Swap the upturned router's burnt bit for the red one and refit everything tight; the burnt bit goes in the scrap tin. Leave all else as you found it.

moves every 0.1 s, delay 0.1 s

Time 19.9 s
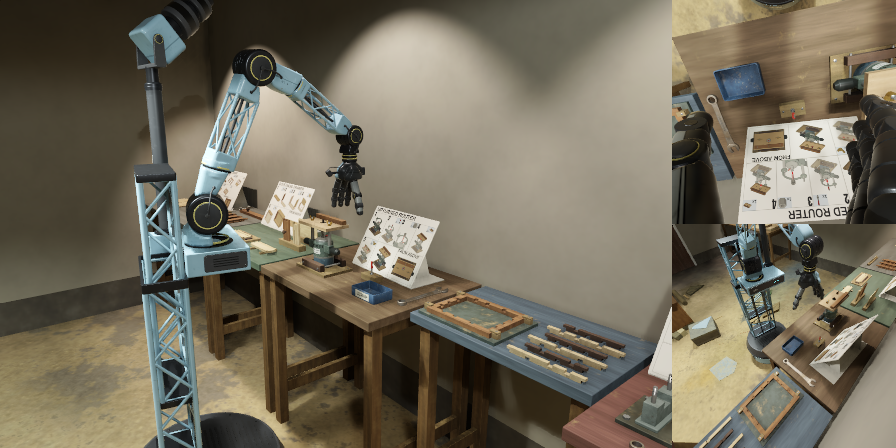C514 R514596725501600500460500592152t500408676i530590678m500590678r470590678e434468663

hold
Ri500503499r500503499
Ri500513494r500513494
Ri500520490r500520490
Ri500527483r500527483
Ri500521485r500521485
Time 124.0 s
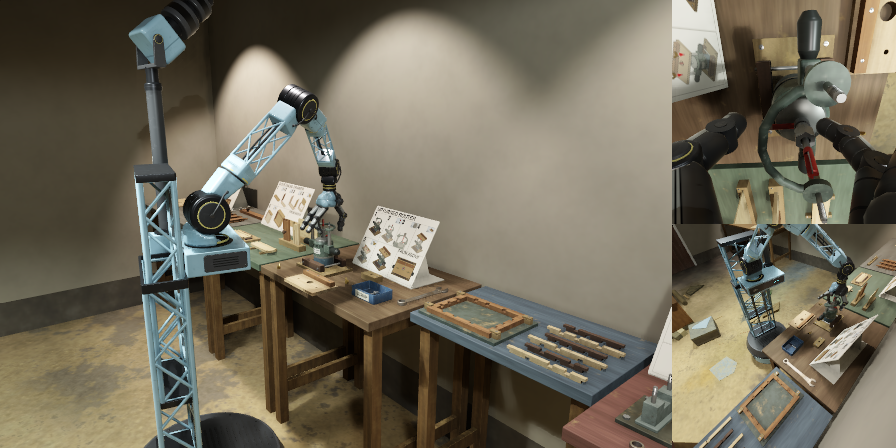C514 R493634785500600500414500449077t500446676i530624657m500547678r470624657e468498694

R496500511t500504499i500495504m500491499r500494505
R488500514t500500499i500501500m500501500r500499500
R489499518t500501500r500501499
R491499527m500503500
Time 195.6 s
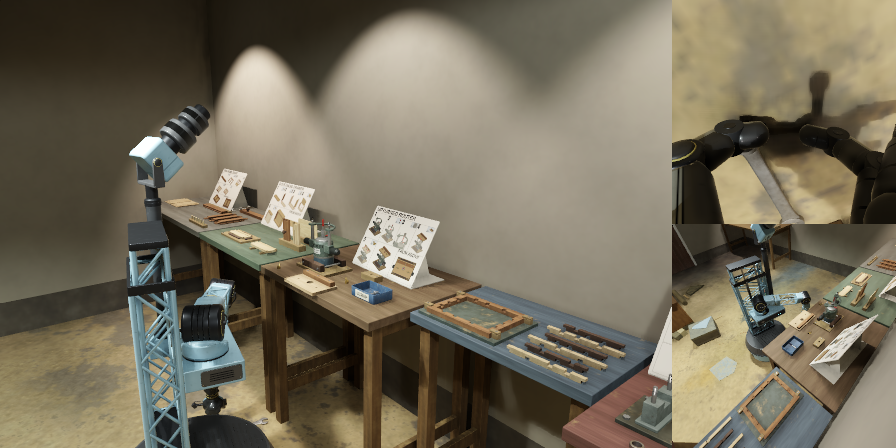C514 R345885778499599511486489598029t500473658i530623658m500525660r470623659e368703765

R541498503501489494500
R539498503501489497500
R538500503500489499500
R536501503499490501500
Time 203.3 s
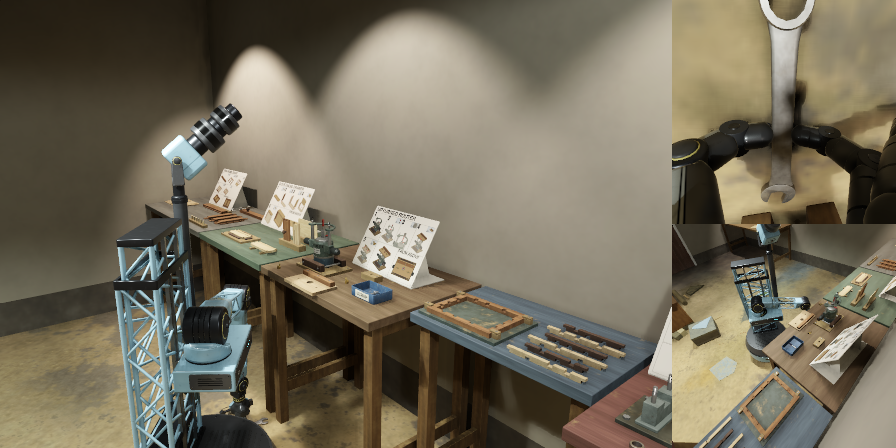C514 R378891782501599513453489588016t500477657i530619662m500517659r470619662e386708760

Ri500496503m500496499r500496503
R500500500i500494504r500494504
Ri500494504r500494504
R500499500i500494504r500494504
Ri500494504r500494504
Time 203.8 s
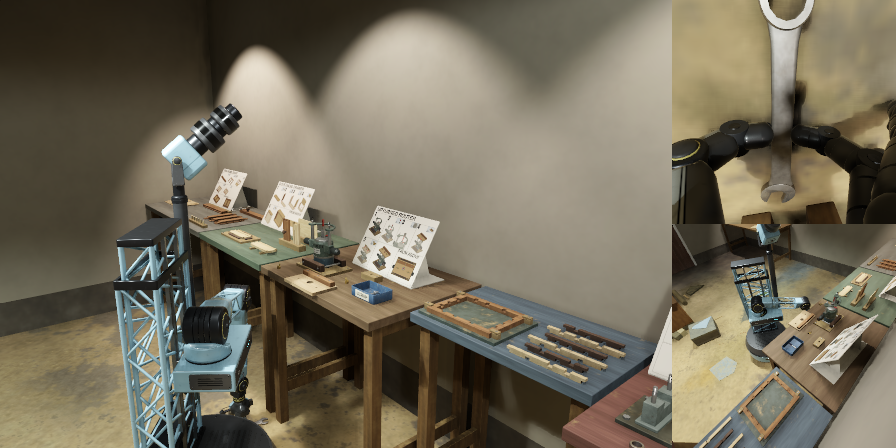C514 R378891782501599513453489588016t500477657i530612667m500517659r470612667e386708760

R500499500
hold
R500499500
Rm500495498
R500499500
R500499500t500504499i500497502m500494497r500497501
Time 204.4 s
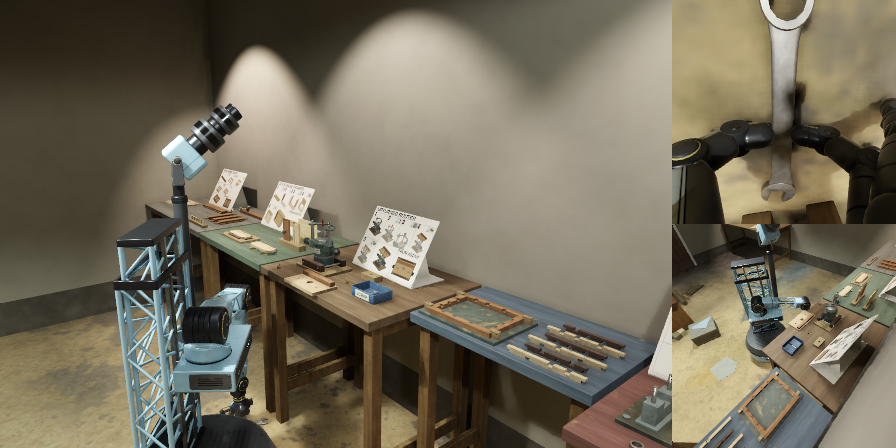C514 R378891782501599513453489588015t500478657i530607670m500517660r470607670e386707760

R500498500i500495503m500493497r500495502
Ri500495503r500494503
Ri500495502m500492496r500493504
R500498500t500505498i500496502r500494503
Ri500496502r500495502
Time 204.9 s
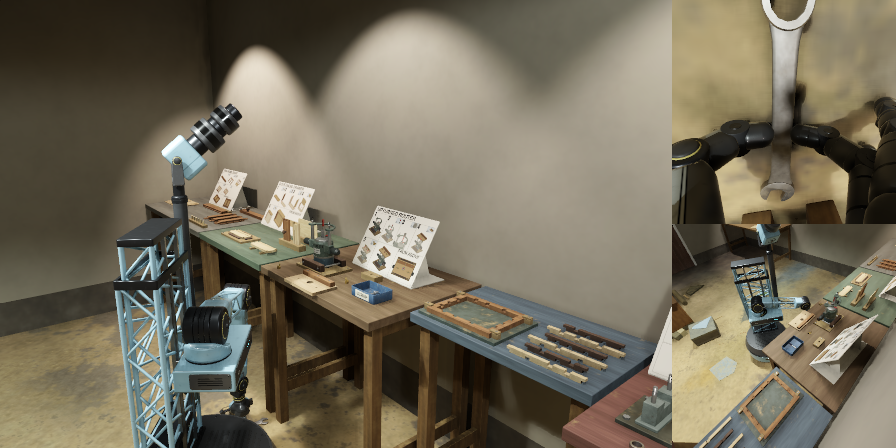C514 R378890782501599513453489588015t500478658i530601673m500516660r470600674e386707760

R500498500i500495502
R500498500
R500497500
hold
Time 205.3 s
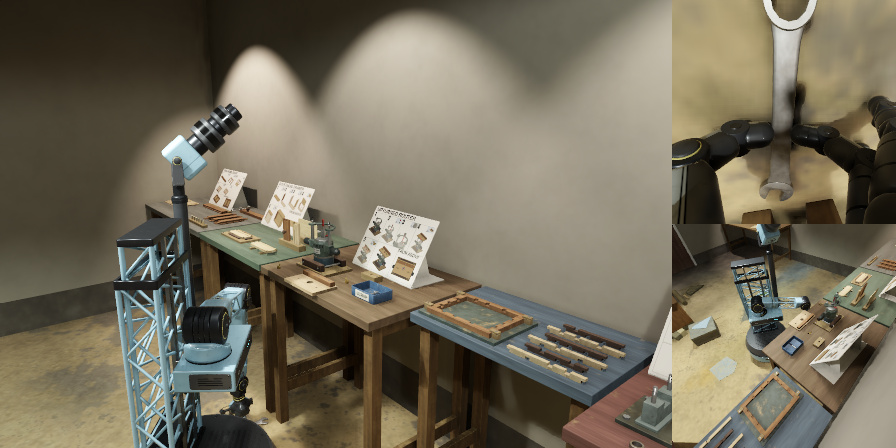C514 R378890782501599513453489588015t500478658i530596675m500516660r470595676e386706760

hold
R500499500
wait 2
Rt500508496i500503499m500487493r500503499
Rt500512494i500504498m500482489r500505498e494498500
Ri500504498m500481489
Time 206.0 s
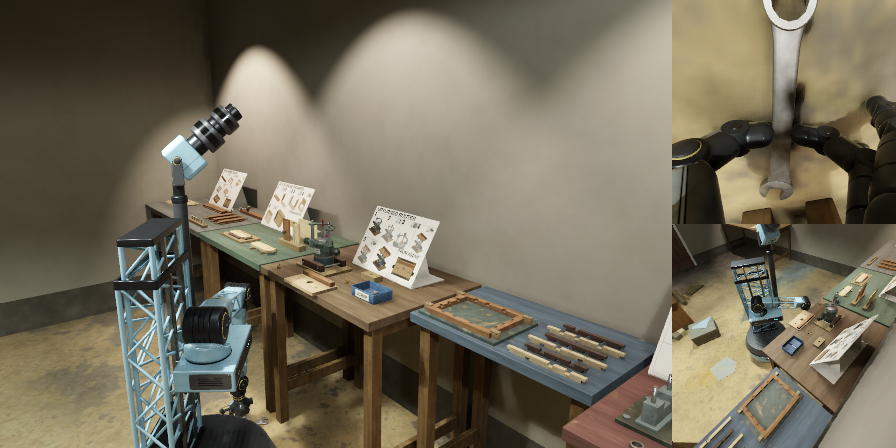C514 R378889782501599513453489588015t500478658i530596676m500516660r470596675e386706760

Rt500513493m500480488r500502499e489499500
Rt500514492i500501500
Ri500499500m500479488r500499500e489499500
Ri500498501m500478487r500498501e490499500
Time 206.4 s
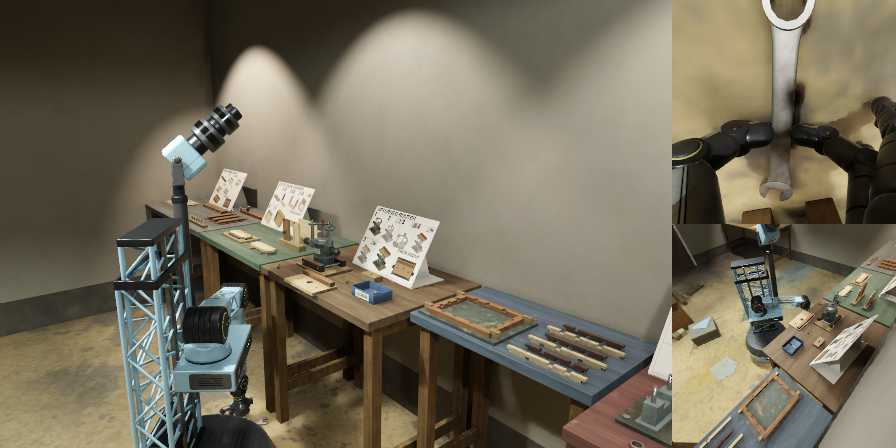C514 R378889782501599513453489588014t500478659i530600674m500516660r470600674e383706760

R500499500e490500500
Rt500516491i500498501m500477486r500498501e492500500
R500498500
R500495500i500497501r500497501
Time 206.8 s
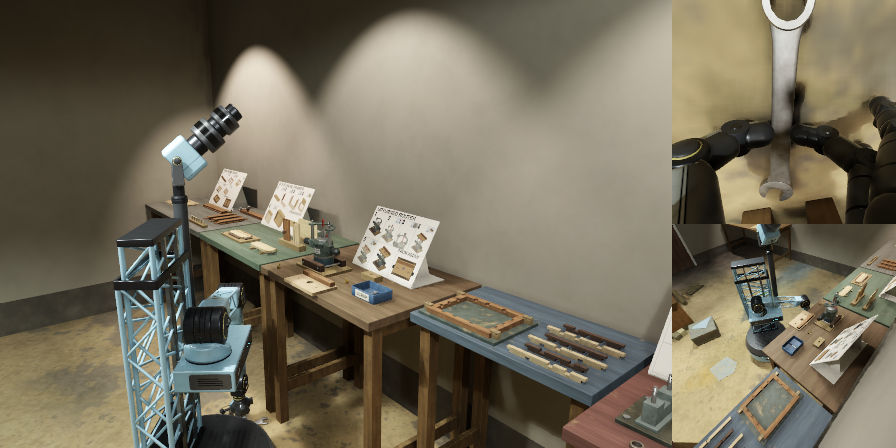C514 R378889782501599513453489588014t500478659i530598675m500516661r470598675e380706760

R500490500
R498485499
R495471499500499500500
R491450498499498502500
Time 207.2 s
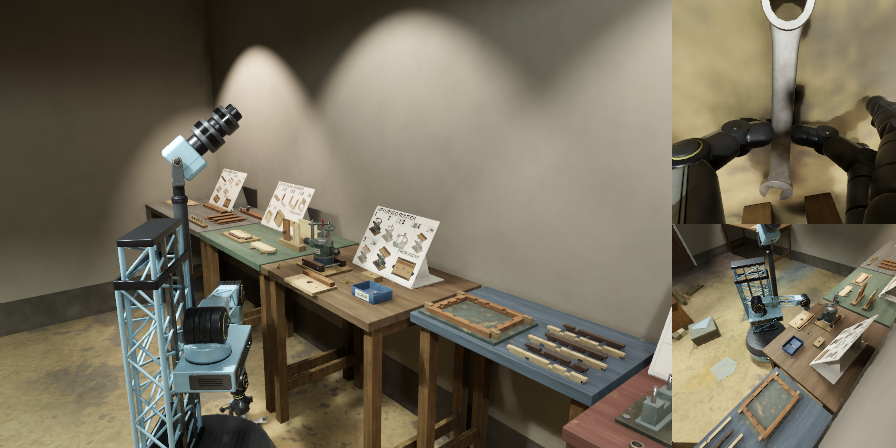C514 R378886781501599513453489588014t500478659i530595676m500516661r470595676e379702761

R489434497498497503500
R490427496498497503500
R491427495498497503500
R495426496498497503500
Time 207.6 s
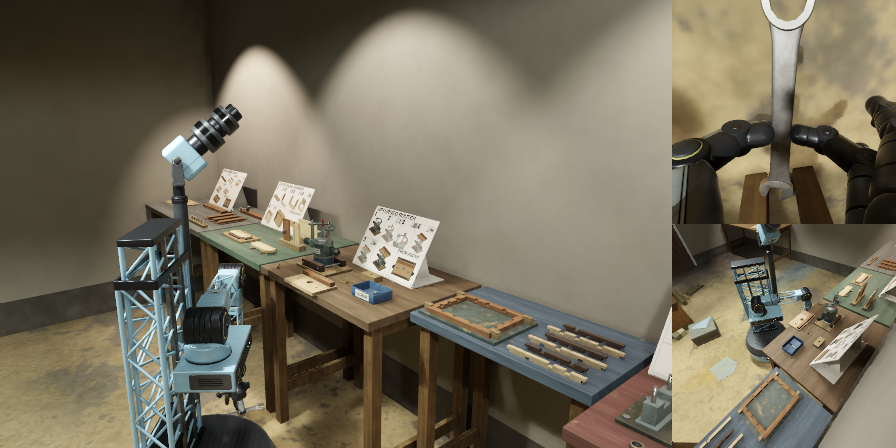C514 R374863780498599512451488586014t500478659i530595676m500516661r470595676e381679762

R499427496497497502500
R501428496497497502500
R501428495498498502500
R503428494498498502500
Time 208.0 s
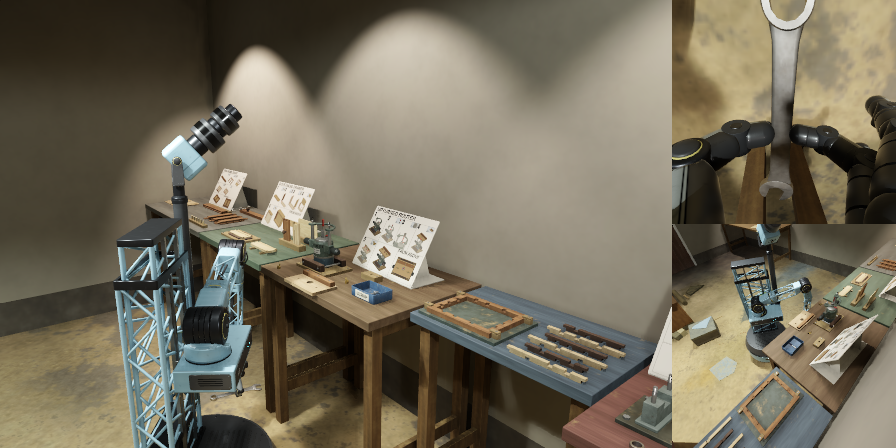C514 R373834778494599510447488584014t500478659i530595676m500516661r470595676e386651758

R503428495498498502500
R504428495497498502500
R504428495498498502500
R504428494498498502500
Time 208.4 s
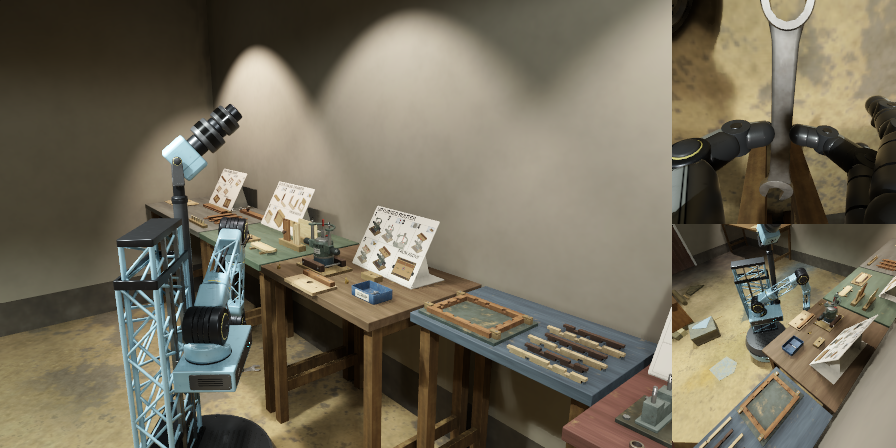C514 R374806776491599508445488583014t500478659i530595676m500516661r470595676e391624747

R503428494498498502500
R503428494e511445454
R502429493499499501500e515448451
R503430492e519453449
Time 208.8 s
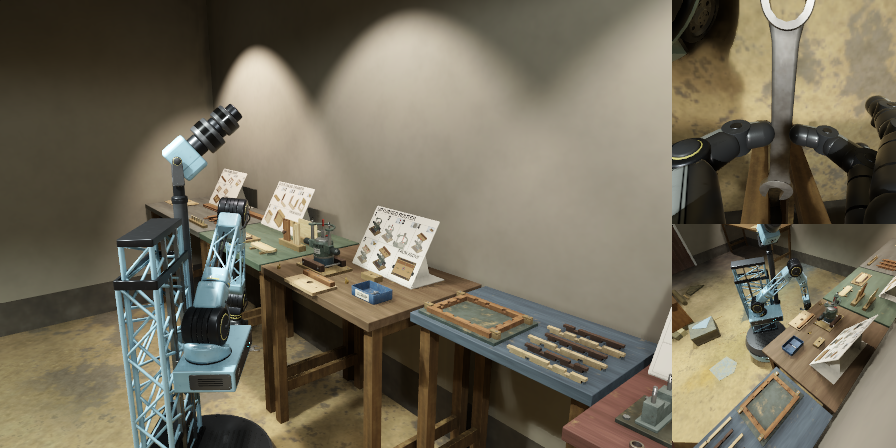C514 R375777774489599506444488582014t500478659i530595676m500516661r470595676e395600729

R503430493499499500500
R503429493499499500500
R503428493
R503427493
